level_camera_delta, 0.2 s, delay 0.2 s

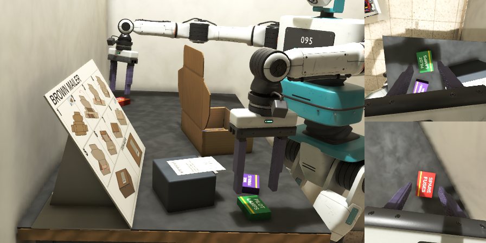R -245 369 1559, -8 99 -11, -80 0 61, 78. L 172 371 737, 0 100 0, -97 0 -24, 70. Camera 1282, 1 30 95, 100 -4 0

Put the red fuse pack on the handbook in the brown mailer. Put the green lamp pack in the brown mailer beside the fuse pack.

R496529497500499500490 L501530496500500500490
